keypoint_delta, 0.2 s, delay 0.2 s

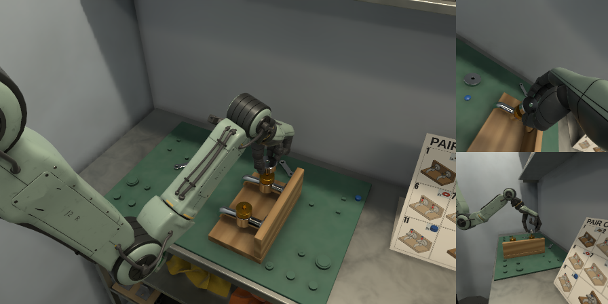R 80 683 729, 0 100 0, 56 0 83, 41, tips 19 26 148, 30 87 150, 8 86 150, -14 51 67. Base. Camera 841, -2 66 75, 100 3 0

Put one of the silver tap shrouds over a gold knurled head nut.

R499507498508500513492500489t500511498i499495499m500494498r500500500 B500500500
